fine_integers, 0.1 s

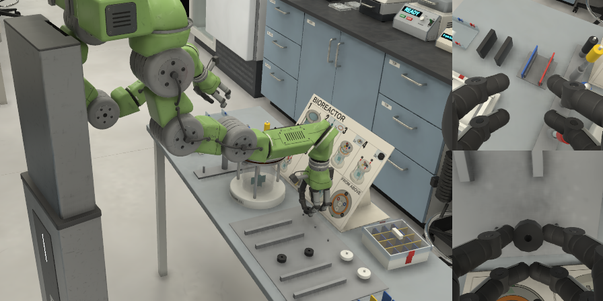R 575 -236 47, 0 0 -100, 22 98 0, 21, tips 18 -18 147, 18 20 146, -18 8 142, -18 -6 143. L 535 224 247, 64 17 -75, 25 -97 0, 32, tips 18 24 147, 18 -24 147, -18 -25 147, -18 24 147. Base. Camera -481 -1223 1033, 51 71 -49, 82 -57 3
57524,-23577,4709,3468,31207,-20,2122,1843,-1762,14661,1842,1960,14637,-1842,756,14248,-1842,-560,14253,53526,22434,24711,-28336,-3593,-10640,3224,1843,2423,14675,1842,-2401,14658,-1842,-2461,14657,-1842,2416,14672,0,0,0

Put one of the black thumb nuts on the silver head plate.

57233,-22349,8331,-361,31404,-14,659,1843,-949,14438,1842,660,14237,-1842,656,14248,-1842,-460,14253,53513,22450,24713,-28339,-3594,-10644,3231,1843,2422,14680,1842,-2418,14731,-1842,-2450,14663,-1842,2406,14677,-12,10,-1
